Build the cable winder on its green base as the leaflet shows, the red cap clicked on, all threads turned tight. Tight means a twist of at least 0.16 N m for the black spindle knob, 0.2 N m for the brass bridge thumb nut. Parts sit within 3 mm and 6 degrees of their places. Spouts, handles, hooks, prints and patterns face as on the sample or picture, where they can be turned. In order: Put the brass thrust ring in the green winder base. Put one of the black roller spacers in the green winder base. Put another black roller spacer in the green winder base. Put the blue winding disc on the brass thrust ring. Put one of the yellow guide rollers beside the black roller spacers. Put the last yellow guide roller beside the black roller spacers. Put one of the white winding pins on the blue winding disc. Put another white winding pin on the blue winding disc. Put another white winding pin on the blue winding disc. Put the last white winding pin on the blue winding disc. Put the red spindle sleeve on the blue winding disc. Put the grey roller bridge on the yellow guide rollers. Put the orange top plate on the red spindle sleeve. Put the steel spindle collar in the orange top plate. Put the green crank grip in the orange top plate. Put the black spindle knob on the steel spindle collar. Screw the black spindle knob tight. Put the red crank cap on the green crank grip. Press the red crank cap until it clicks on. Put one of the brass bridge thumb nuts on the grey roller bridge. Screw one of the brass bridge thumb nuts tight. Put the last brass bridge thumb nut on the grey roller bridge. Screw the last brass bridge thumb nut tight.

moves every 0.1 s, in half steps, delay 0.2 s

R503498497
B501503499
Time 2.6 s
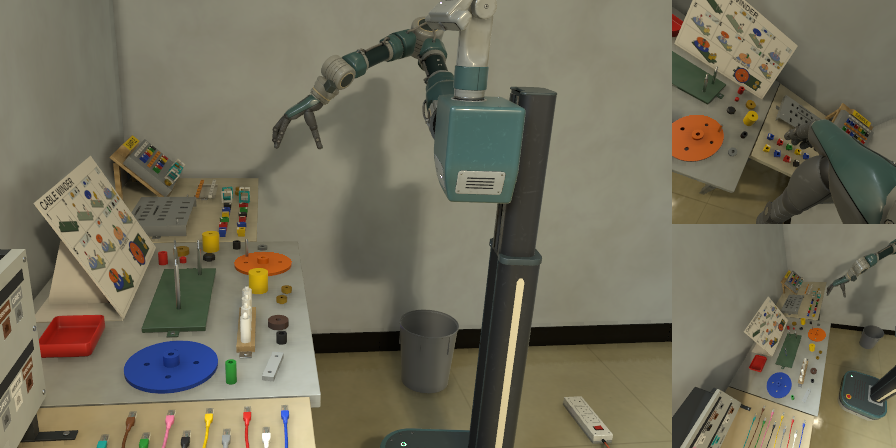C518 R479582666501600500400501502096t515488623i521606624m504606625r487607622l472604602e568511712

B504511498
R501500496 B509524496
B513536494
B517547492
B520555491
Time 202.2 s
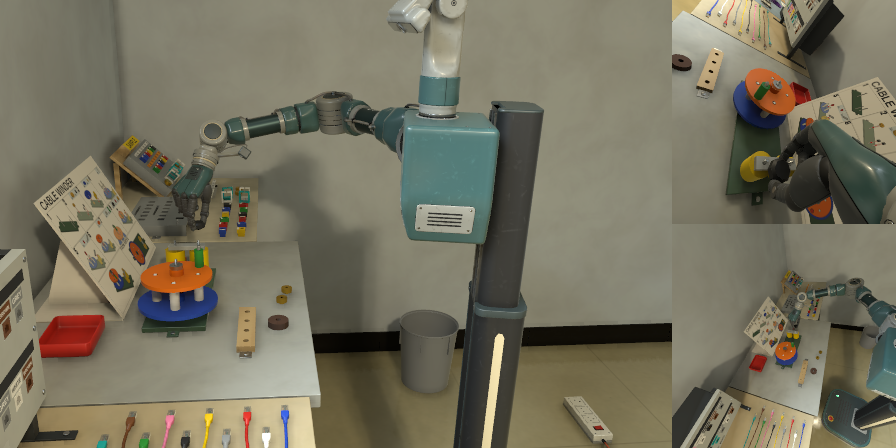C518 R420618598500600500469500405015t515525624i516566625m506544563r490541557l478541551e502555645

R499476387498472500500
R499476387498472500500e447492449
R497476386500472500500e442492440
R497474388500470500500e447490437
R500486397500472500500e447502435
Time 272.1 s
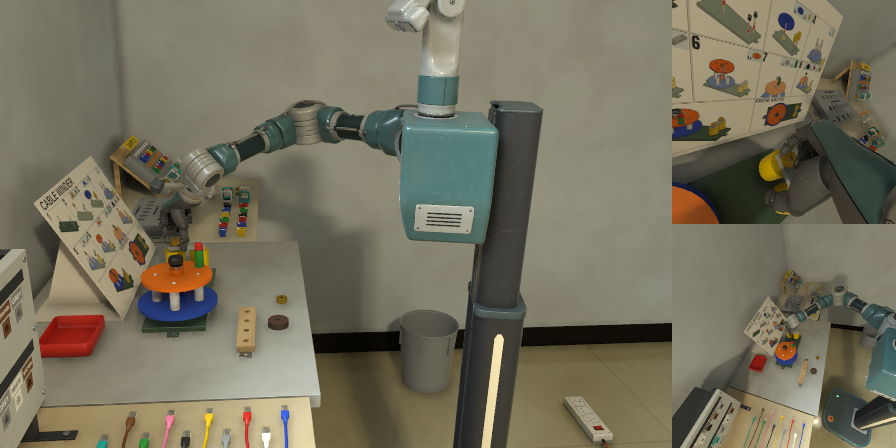C518 R409627591499600499430500572033t515513625i518578626m506543574r490540566l479539560e487560631

Ri495508499
Ri494507499
Ri493507499
R504500503t501503500i496502500
R485498480t501505499i501499500
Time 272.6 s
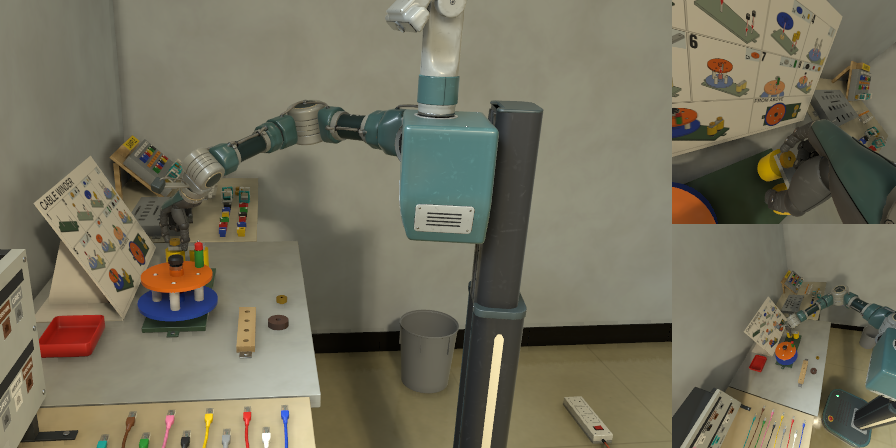C518 R410627594500600500432500573037t515513625i515586625m506543574r490540566l479539560e488560633

R470498469t500505500
R474500488t500504500i502500500
R487500518t500503500
R504498537
R513496534t500503500
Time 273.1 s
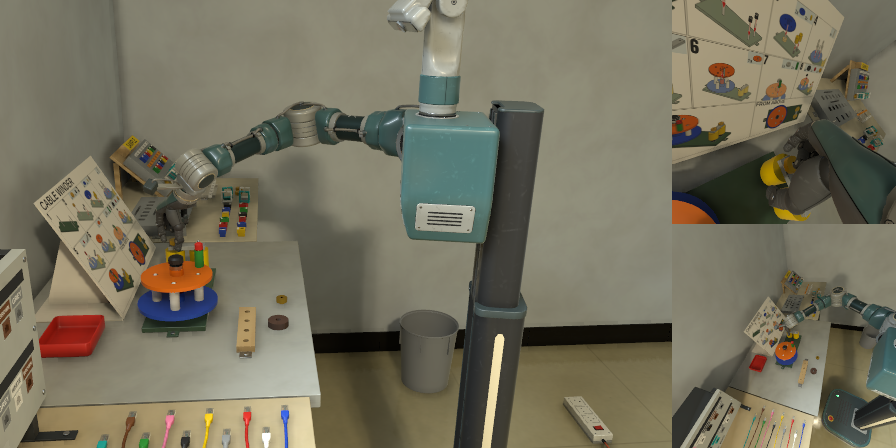C518 R406627592500600500432500573031t515518625i515586625m506543574r490540566l479539560e485561629

R511500520503500505500t500501500i500496501
R503502507505500505500t500505499i500490500m500500498r500500498l500501498
R501502496505500505500t500501500i500495500m500500501r499500500l500501500
Ri500492500m500500501r500500501
Ri500495500r500500501l500500501
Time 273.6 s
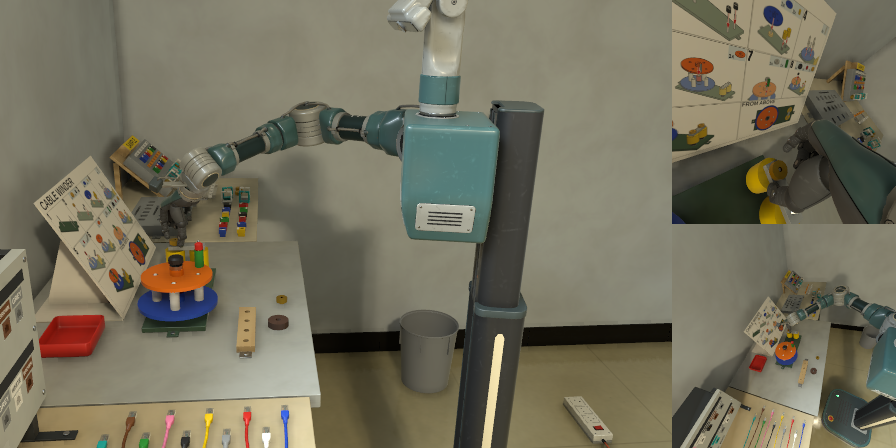C518 R407628598498600502432497573024t515522624i515580626m506543573r490540565l479539559e487561632

hold
Rt500501500
Rt501507499i501493499m500500498r500500498l500500499
Rt500501500i500498500m501500500r500500499l501500500
Rt500506499i500493499m500500499l500500499
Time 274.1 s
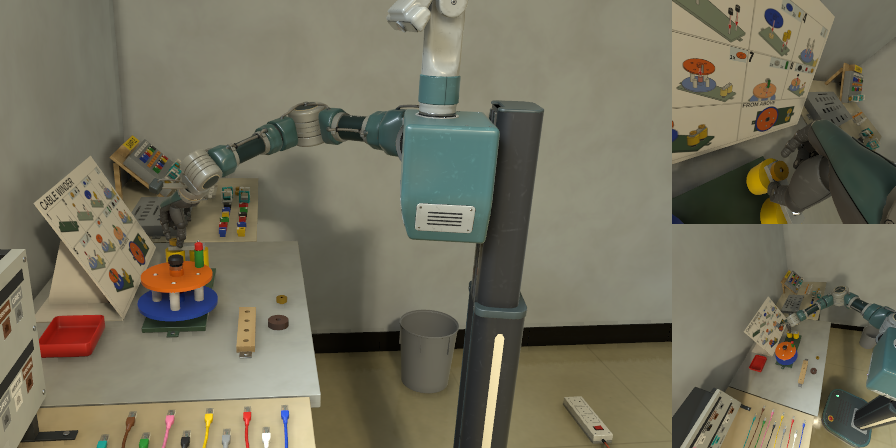C518 R407628598497600503432496573020t515523624i515574625m506543574r490540566l478539560e487561632

Rt499496500i499501500m500500501r500500501l500500501
hold
hold
R502500500500496500500t500500501i500500501
R502500500500492500500t500504500i500496500e503494505
Rt500505500
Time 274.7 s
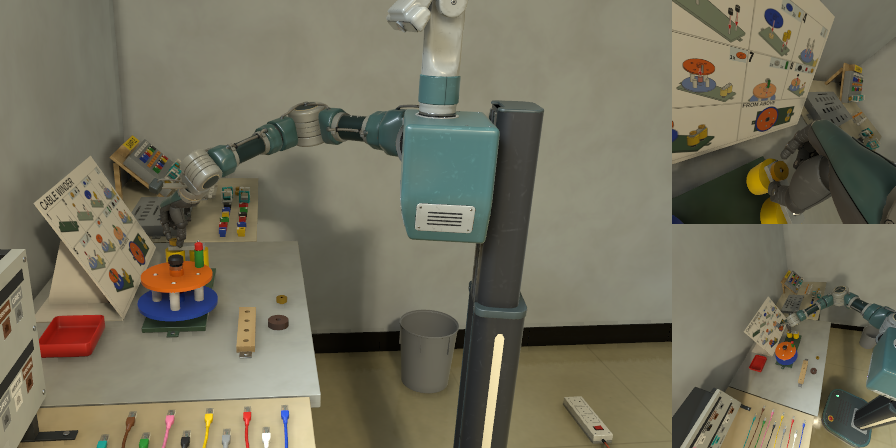C518 R407628598497600503432496573020t515522624i515572625m506543574r490540566l478539560e487561632

Rt500505500i500494500
Rt500504500
Rt500499500i500496500
Ri500494500
hold
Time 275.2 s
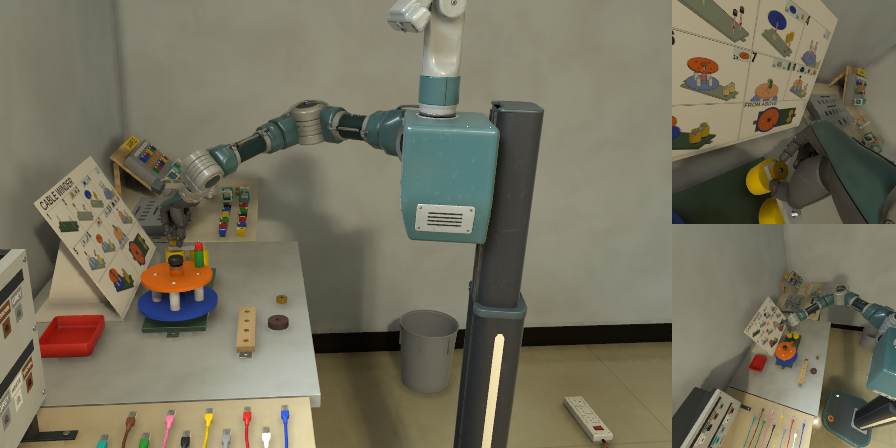C518 R407628598497600503430496571013t515526625i515566626m506543574r490540566l478539560e488560632

Rt500502500i500499500
Rt501514497i502488496m500500499r500500499l501500498
Rt502526492i504477490m500500497r500500497
Rt504532487i506469485l501500497
Rt503531488i506470486m500500497r500500497
R503496496t502531488i506470486m500500497r500500497l501500497
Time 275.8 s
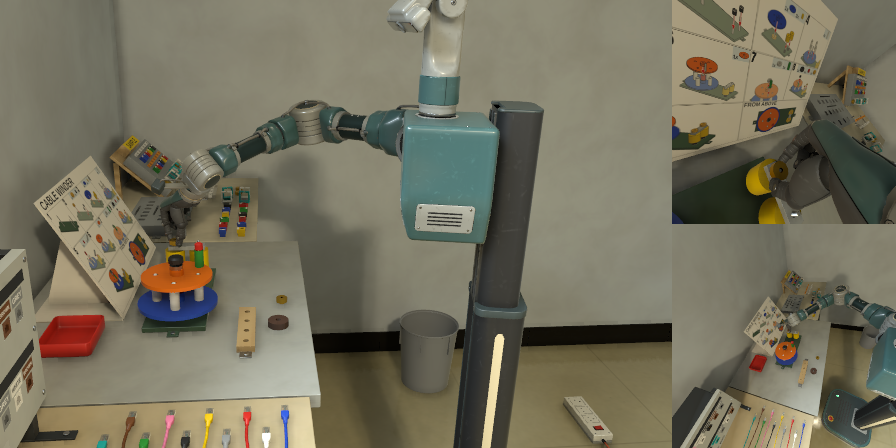C518 R407628598497600503430496571009t516528624i515562625m506543572r490540563l479539557e488560632

Rm500500497r500500497
Rm500500497r500500497l500500498
Rm500500497r500500497l500500498
hold
Rm500500497r500501498l500501498
R503498496500508500500
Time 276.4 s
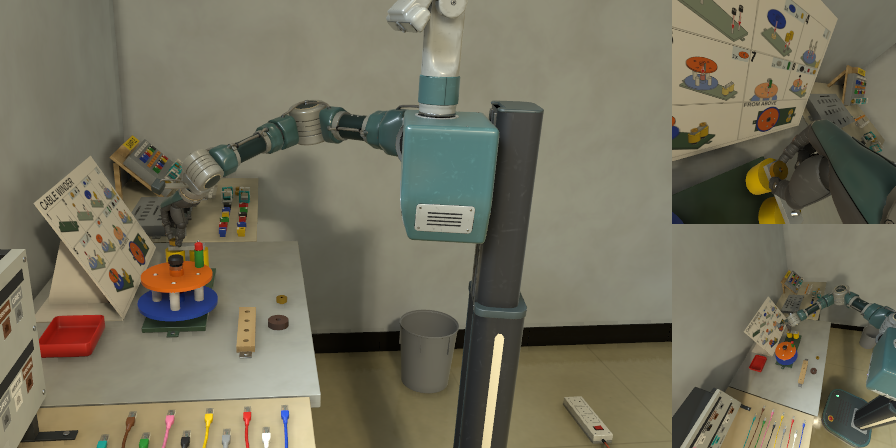C518 R407628598497600503430496571009t516528624i515562625m506544567r490540559l479540554e488560632

R503498496500522500500m500500497r500501498l500501498
R503498496500532500500
R503498496500536500500
R504498499500538498500m500501499r499502499l500501499
R504498499500540498500
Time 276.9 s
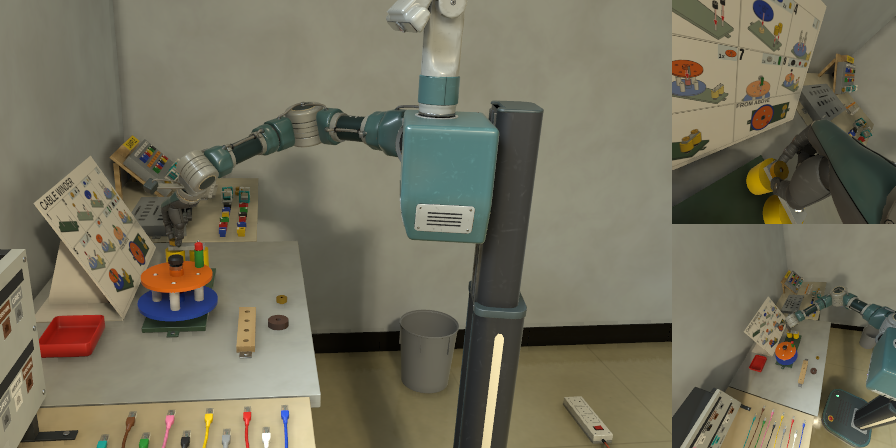C518 R407628598497600503444496583009t513529624i515562625m507544563r491541557l478541551e485561629

R505498497502532500500
hold
Rt510530489r500501500
hold
hold
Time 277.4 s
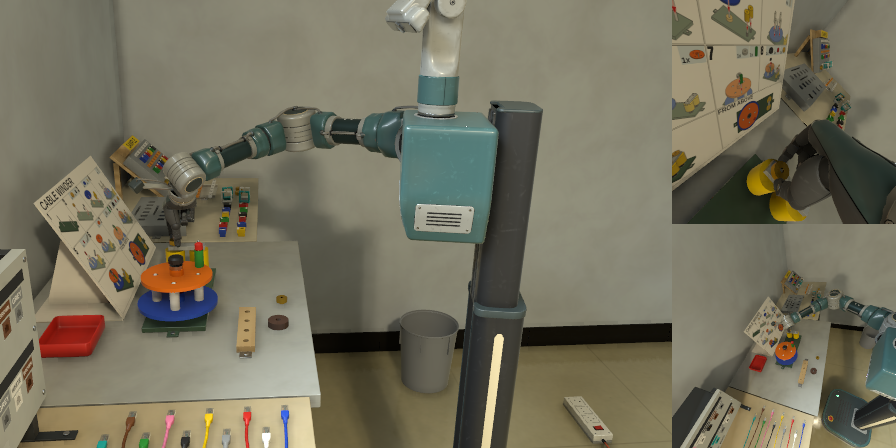C518 R407628598498600504463495593008t511529624i516561625m507545563r490543556l478542551e481563624

R504498499500516498500e490500484
R504498499500532498500
R505498497500540498500t510530488
R505498497500538500500
R505498497500526500500
Rt513530488i505472487
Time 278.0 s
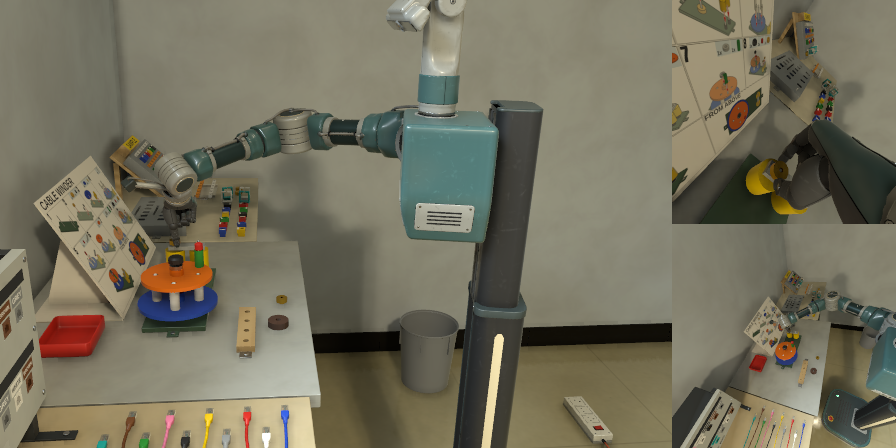C518 R407628598499600504485496599008t510529624i516561625m507545563r490543556l478542551e478564619

hold
hold
R505498497500514500500
R505498497500526500500
R503500496500532500500t513531487
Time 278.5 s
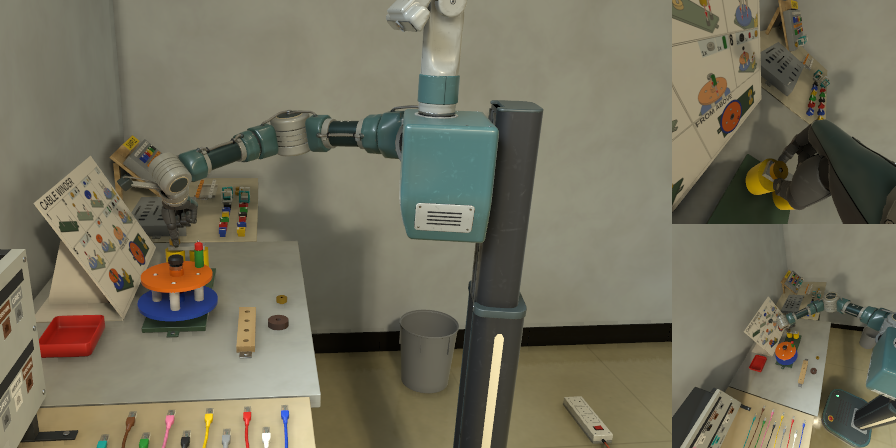C518 R407628598499600504492496600008t511529624i516561625m507545563r490543556l478542551e477565617

R503500496500530500500e485502469
R503498496498520500500
Rt515531487
hold
hold
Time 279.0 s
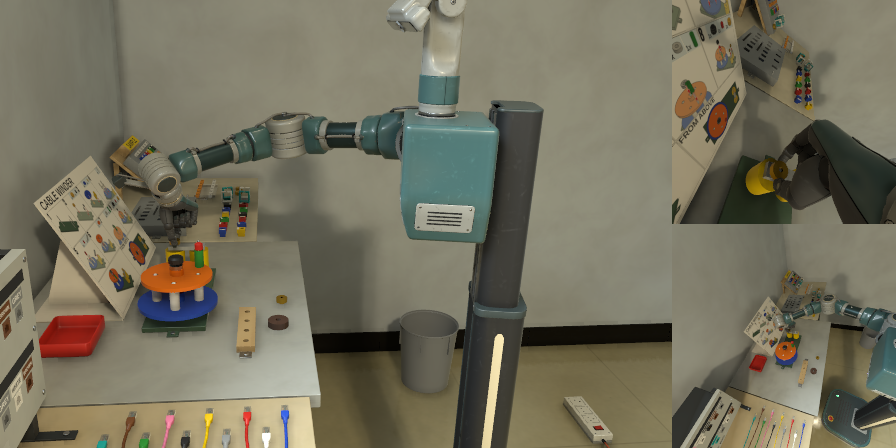C518 R407628598500600504511496599008t510530624i516561625m507545563r490543556l478542551e475565612

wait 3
Rt509516495i502485495
Rt499500500i500499500
Rt500499500i500501500
Rt501498500i500501500
Rt501498500i500501500
Rt501497500i500501500
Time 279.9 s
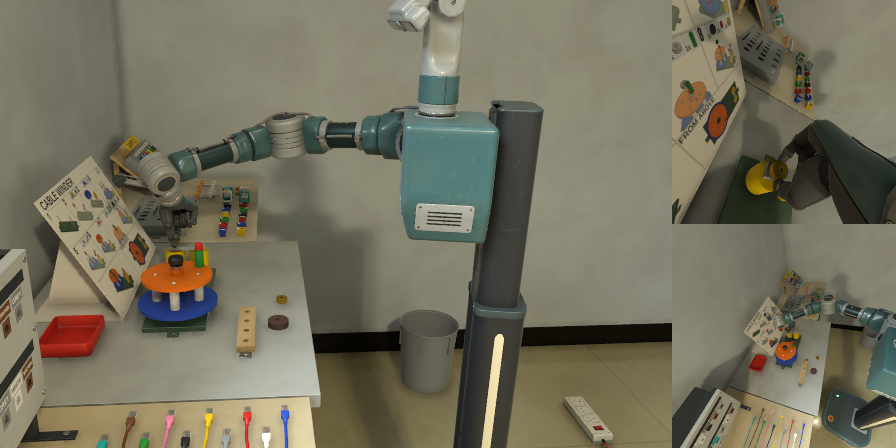C518 R407628598500600504511496599012t511528624i516565626m507545563r490543556l478542551e475565612

Rt501493500i499508499m500499504r500498503l500499503
Rt502488500i499515499m500498507r500497504
Rt503490500m500498508r500498507l501498506
Ri500507500m500500506l500499504
Ri500501500m500501505r500500504l500500503
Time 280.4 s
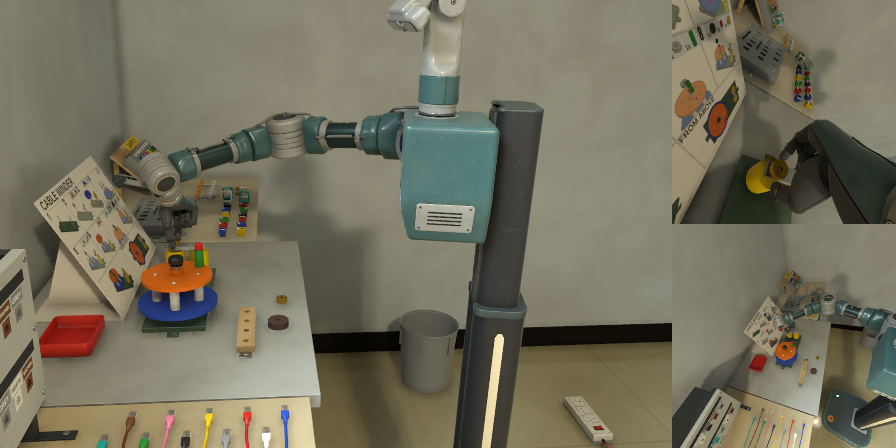C518 R407628598500600503511496599025t512519624i515575625m507543568r490541559l478541553e475565612

Rt501499501r500500502l500500502
Rr500500502
Rr500500502
R502492498l501500501
R502482498
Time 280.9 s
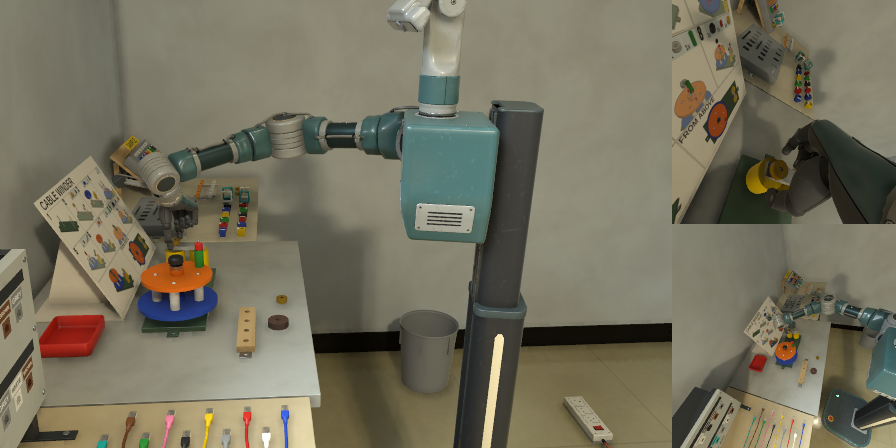C518 R407628598500600503511496599032t515514625i515579625m507544574r490540565l478540558e475565612

R509462495
R518440491l500499501e504462513
R537440481500492500500e508444526
R561466469500478500500
R583502462500470500500
